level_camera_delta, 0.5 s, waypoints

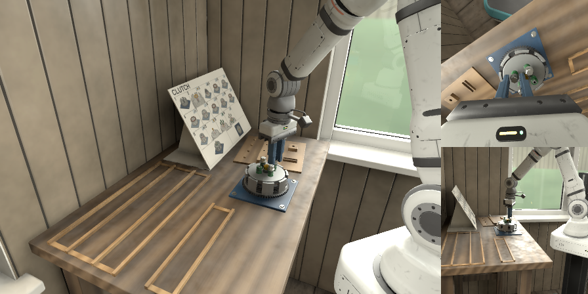R 164 403 752, 0 100 1, -76 1 -65, 21. Base. Camera 507, 0 44 90, 100 -1 0

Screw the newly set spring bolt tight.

R500500500499441500500 B500500500
